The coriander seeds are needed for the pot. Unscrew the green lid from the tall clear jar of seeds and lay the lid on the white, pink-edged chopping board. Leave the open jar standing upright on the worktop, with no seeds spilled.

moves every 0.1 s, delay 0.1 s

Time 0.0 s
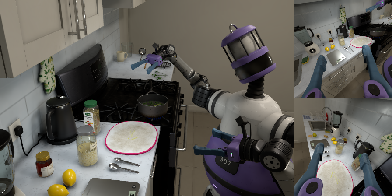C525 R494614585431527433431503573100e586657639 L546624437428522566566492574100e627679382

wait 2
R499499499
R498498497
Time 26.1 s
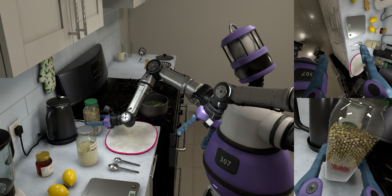C525 R426690591406518529530500596077e518625619 L541641464451587505413450507090e621579402

hold
R500500500
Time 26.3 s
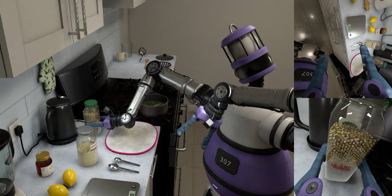C525 R426691591406518529530500596077e517627619 L541642463451587505413450507090e621580402

hold
hold
hold
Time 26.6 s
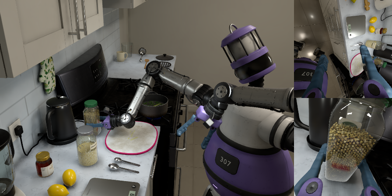C525 R426691591406518529530500596077e518628619 L541641463451587505413450507090e621580402

R500499500500501500523
hold
R501500500
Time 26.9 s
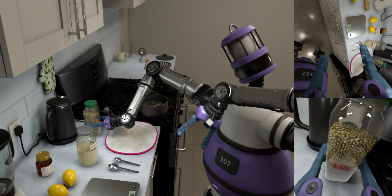C525 R426691591406518530530500595077e518628619 L541641463451587505413450507090e621580402

hold
hold
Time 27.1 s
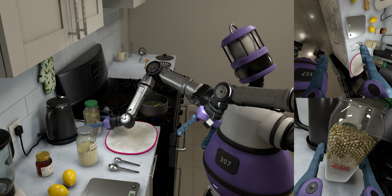C525 R426691591406518530530500595100e518628619 L541641463451587505413450507090e621580402

hold
R502497499499500497500
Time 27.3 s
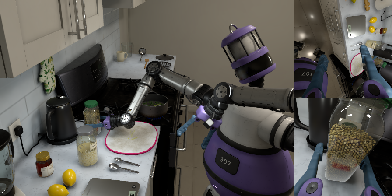C525 R426691591406518530530500595100e518628619 L541641463451587505413450507090e621580402

R506491497497501491500
R509484497495503487500
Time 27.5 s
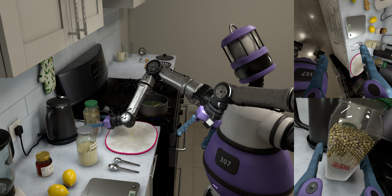C525 R427690590407522530530500595100e517626618 L541641463451587505413450507090e621580402

R510482498494504485500
R508482499494504484500
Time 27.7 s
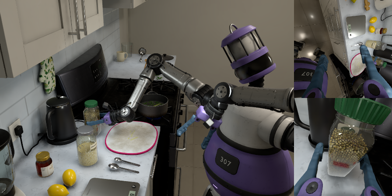C525 R429686590411533531533501594100e518617616 L541641463451587505413450507090e621580402

R506481500494504483500
R505480500494504483500
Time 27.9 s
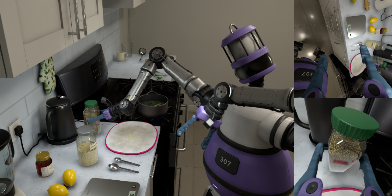C525 R431682589416545531536502593100e521607614 L541641463451587505413450507090e621580402

R503480500494504483500
R501480500493504483500
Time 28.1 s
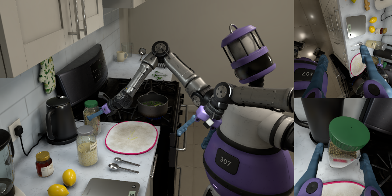C525 R432678590424556531539501592100e523598610 L541641463451587505413450507090e621580402

R498479500493504484500e508480487
R496480501494504484500e504493497
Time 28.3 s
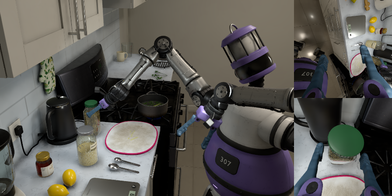C525 R431673590432567530542501591100e526590605 L541641463451587505413450507090e621580402

R495481502493504484500e499500500 L500500501
R494484501494503485500e495505501
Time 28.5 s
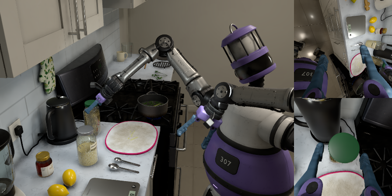C525 R430668590441576529545501589100e527588604 L541641463451587505414450507090e621580402

R495487500495503487500e492508501
R497492501496502491500e493507500
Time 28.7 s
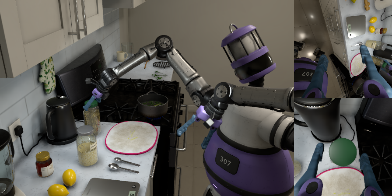C525 R429665590451583526547500588100e526589604 L541641463451587505414450507090e621579402

R498496501
R500499500500500499500
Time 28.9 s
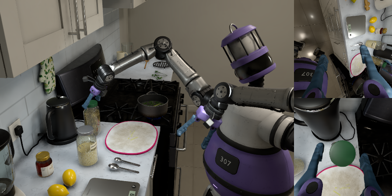C525 R428663590456586524548500588100e524591604 L541642463451587505413450507090e621579402

hold
hold
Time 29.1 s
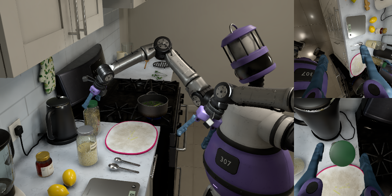C525 R428663590456587524548500588100e524591604 L541641463451587505413450507090e621579402

hold
R500500500500500500485
R500500500500500500460
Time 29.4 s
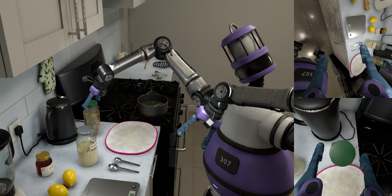C525 R428663590456586524548500588100e524591604 L541641463451587505413450507090e621579402

R500500500500500500460
R500500500500500500460
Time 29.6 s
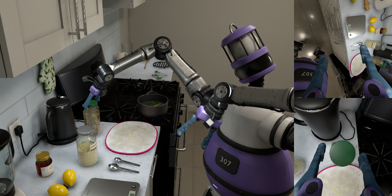C525 R428663590456586524548500588081e524591604 L541641463451587505413450507090e621579402

R500500500500500500460
R500500500500500500490
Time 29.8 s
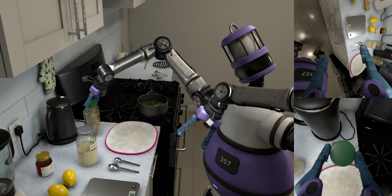C525 R428663590456586524548500588066e524591604 L541641463451587505413450507090e621579402

R500504501500500499490
R500507501500500499490
R500511502
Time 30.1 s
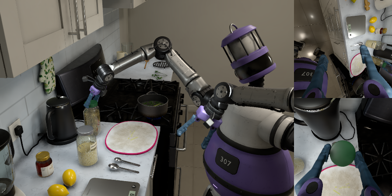C525 R428663590456587524548500588066e524591604 L541641463451587505414450507090e621579402

R500513503500500498500
R500514503
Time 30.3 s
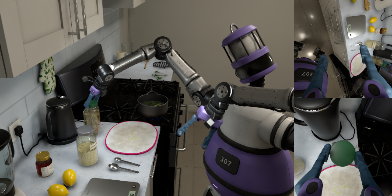C525 R428663590456586524548500588066e524591604 L541641463450587505414450507090e621579402

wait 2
R500515502500499497500
R500515502500497497500
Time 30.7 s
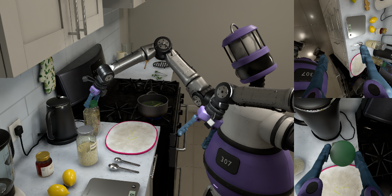C525 R428663590456586524548500588066e524592604 L541641463450587505414450507090e621579402

R500515502500495498500
R500515502500493498500
